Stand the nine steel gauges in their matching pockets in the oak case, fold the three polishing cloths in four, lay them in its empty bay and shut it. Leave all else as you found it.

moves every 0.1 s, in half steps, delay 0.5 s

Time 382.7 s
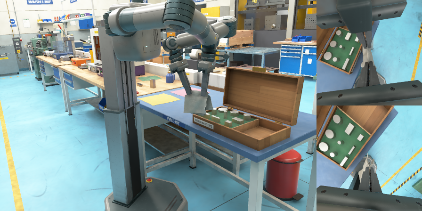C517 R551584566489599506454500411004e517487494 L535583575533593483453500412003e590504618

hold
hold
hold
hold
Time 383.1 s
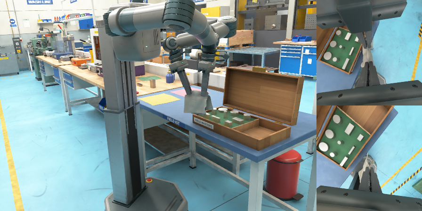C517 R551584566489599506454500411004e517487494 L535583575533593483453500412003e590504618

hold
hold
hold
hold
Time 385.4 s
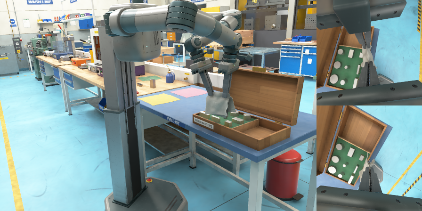C517 R579585555494599511436505424004e520491497 L566584567531593479435504424003e602494637

R586502474503518495500 L595502482503520495500
R587506476504518493500 L596506486504518493500
R587512484506518490500e539534543 L595512492506518490500
R587518493507516488500e535534544 L595516499508516490500
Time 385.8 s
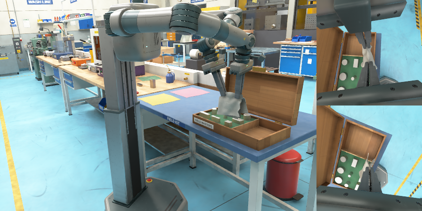C517 R593585550497599514428507431004e524493500 L581585563530593478428507431003e605492643

R585522501508514485500e536538546 L593522506509514487500
R583526506510512485500e529544546 L590524511508512485500
R575526508510512483500e531544543 L580526513508510485500
R567526509508510485500 L570524514508510485500
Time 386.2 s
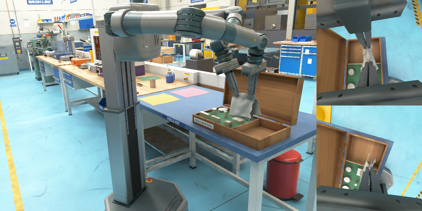C517 R609586546502599516421512439004e529497506 L598586560531592477421512440003e606490648

R556520507506508486500 L558520513507508488500
R544518509505508488500 L546516510506506490500
R533510506 L536512509504504493500
R522506506503504495500 L524508506503502495500
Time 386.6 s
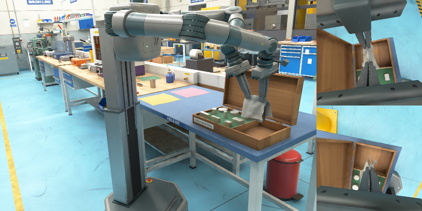C517 R620590546509597521419519444004e533502512 L610590561535591479419519445003e607491649

L513502503503502495500
R503500503501502498500
L500498500
R496498501
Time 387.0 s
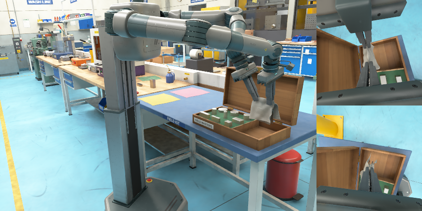C517 R628593547516596523418526449004e536506516 L619593563539590481418525449003e607492649

hold
hold
hold
hold
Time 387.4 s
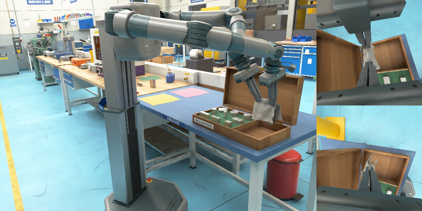C517 R630594548517596524418527450004e536508518 L621594563541589482418527450003e607492649

hold
hold
hold
hold
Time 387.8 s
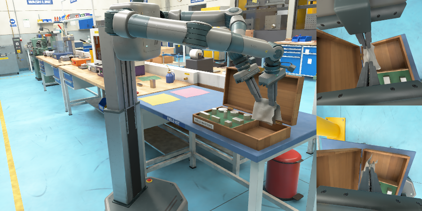C517 R630594547517595524418528450004e536508517 L621594563541589482418527450003e607492649

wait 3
R499500502 L499502502
R499506502 L499506504
R499514504 L500514506
R500520506501500498500 L500520506
R503530510 L502530508501500498500
R504536514 L505538511
R509540516503500495500 L510540514503500495500
R515538517503500495500 L515538519503500495500
R522536519504500493500 L522534521502500493500
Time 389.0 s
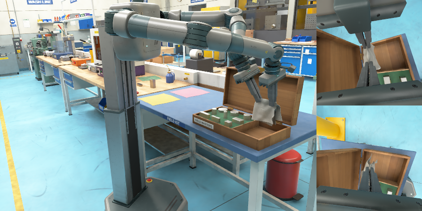C517 R630596548517595524418528450004e537509518 L621595563541589482418527450003e607494649

R524532520504500493500 L524532520504500493500
R521532517504500491500 L521534517504500493500
R511534511504500491500 L513534511506500492500
R496532501504500491500 L496534501506500492500
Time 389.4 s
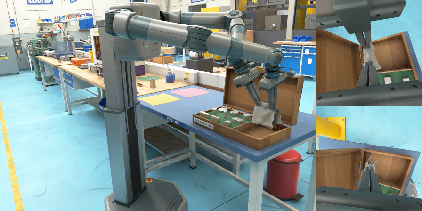C517 R632601549519595525419529450004e537514521 L622601565542589483418529450003e606498649

R479530491506500490500e483524476 L481532491504500493500
R468528482e473518464 L469528484504500493500
R463524477504500493500 L463526479502500493500
R461524480505500495500 L463526479502500493500
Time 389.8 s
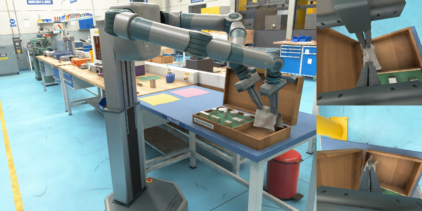C517 R636608552522593528420534450004e539519526 L626607568546588485420533451003e606501649

R461524480 L463526479503500495500
R462526481503500497500 L464526481503500495500
R464528483503500495500 L464528481503500495500
R464530481503500495500 L466530482503500495500
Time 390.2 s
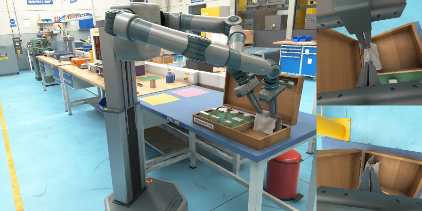C517 R633613550526592530422538451004e535521520 L623612566549586487421538452003e604505644

R466530482503500495500 L466532480503500495500
R466530482503500495500 L468530482503500495500
R467532484503500495500 L466532482503500495500
R466532482503500495500 L467532484503500495500
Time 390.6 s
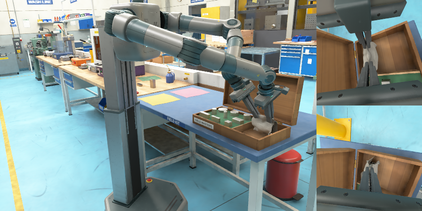C517 R627617547528591531422541452004e529524514 L618616562551585488422540452003e601510638

R466532482503500495500 L466532482
R466532482503500495500 L469532484503500495500
R469530484503500495500 L468530482
R471526485e478520489 L471526485503500495500
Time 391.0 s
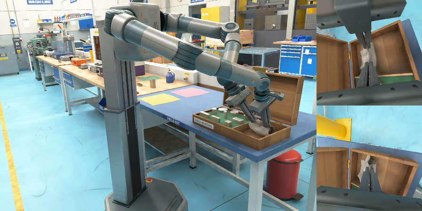C517 R622622544531589532423543452004e524528509 L613622559553584490423543453003e597514632

R474522488503500497500e483516492 L474524488
R481516493501500498500e489512497 L481518493
R486512495 L486512495
hold
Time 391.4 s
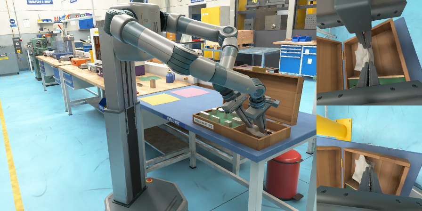C517 R618627541533588534425546453004e519531506 L608627556555583491424546453003e592519627

R494502502
hold
hold
hold
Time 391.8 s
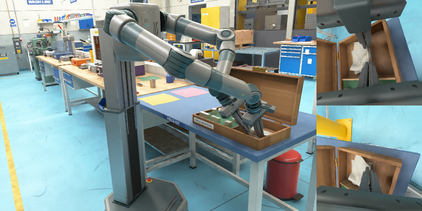C517 R614631539534587535425548454004e516533504 L605630554557582492425547454003e589523624

R499496502500500500512 L499496502500500500512
R499492502 L499492502
hold
hold
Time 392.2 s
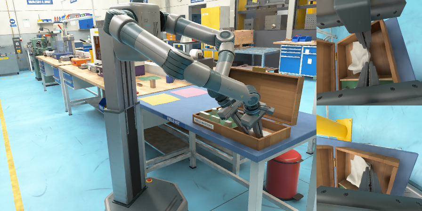C517 R614631539534587535425548454004e515533504 L604631554557582492425547454003e589523623

hold
hold
hold
hold
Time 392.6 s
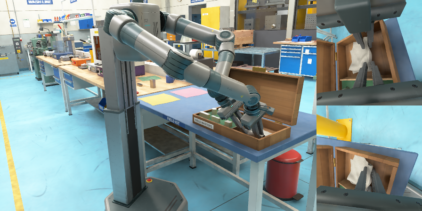C517 R614631539534587535425548454016e515533504 L604630554557582492425547454015e589523623

hold
R497496505
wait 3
R494494502 L496496501
R491492498498500501500 L491492498
R483486492497500503500 L484486494499500502500
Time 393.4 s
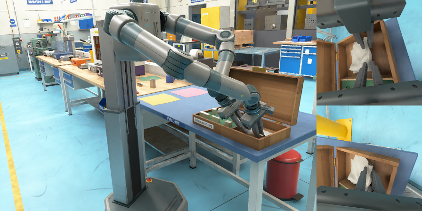C517 R614631539534587535425548454016e515533503 L604630554557582492425547454015e589523623

R478480489495500505500 L478480489495500505500
R473468487494500510500 L473468487494500510500
R474456488493500512500 L475458486491500513500
R481442493490500517500 L483444492488500518500
R489432497487500520500e536436505 L491434498487500520500
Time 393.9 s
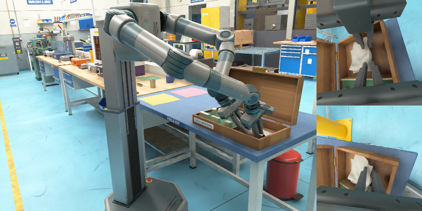C517 R613630538534588535425547453016e515532502 L603629554556582492425547454015e589522623

R499426502485500523500 L499426504485500523500
R503422510485500523500 L504422507485500523500
R506422513485500523500 L508422512485500523500
R508422512485500523500 L508422512487500522500
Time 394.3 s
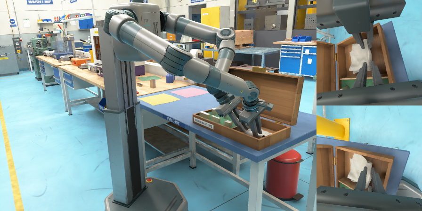C517 R610626536530590532423542452016e514526499 L600625551552584489423542453015e591518624

R508426514487500522500 L510426514487500520500
R508430514487500520500 L508432514489500520500
R508440514490500517500 L508442512490500515500
R505450511491500513500e539466537 L507450511491500513500
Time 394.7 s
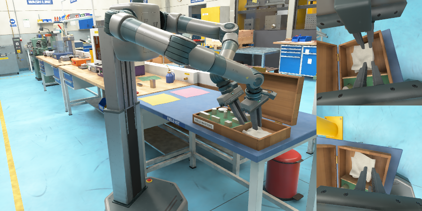C517 R610613537518595525418528450016e521516501 L600613552541589482418527449015e598510633

R505462509494500510500 L505462509492500510500
R502472506496500507500 L502472506
R499482504497500505500
hold
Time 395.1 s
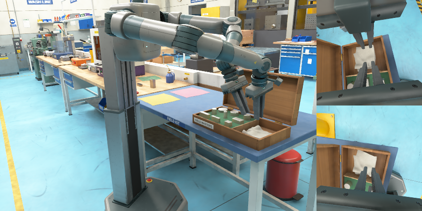C517 R611604538508598519416517448016e528508506 L602603553533592477416517448015e604503643

L499496502
hold
hold
hold
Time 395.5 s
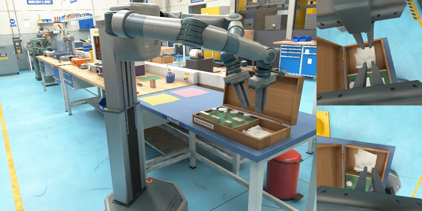C517 R612598539503599516415511448016e531504509 L603598555528592473415510448015e606500647

R493498504500502500500 L498498507501498502500
R487500506498506501503 L495498512501496502504
R478500510498510501500 L489500522501490504500
R469500517498514501503 L484500533502484506505
R456500522498520501500 L478502548502476508500
R447500527497526503504 L473502559501470510504
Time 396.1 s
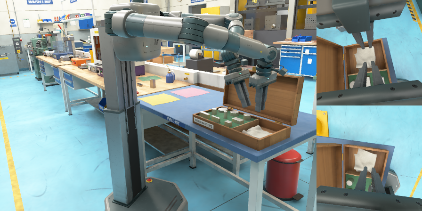C517 R612598539502599515415510448016e531504510 L603597555527592473415510448015e606500647

R436500532497532503500 L469502567501466512500
R431500536495536504504e479478475 L467504575502462514504
R425502537495538504500e484478480 L463504578504460515500
R423502538495538505504e482478480 L462504581504460515504
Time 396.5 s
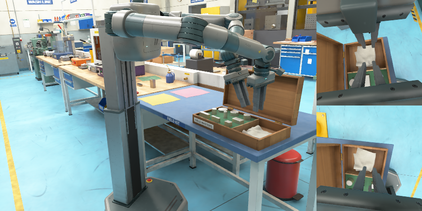C517 R609598541503599514413509452022e529503507 L601598558526593475418508443022e606500650

R421502538497538505500e485482483 L463504583504458515500
R421504538497538505504 L461504583504458515504
R422502540497540505500 L461504583504458515500
R421502538495540505504 L460504581504458515504
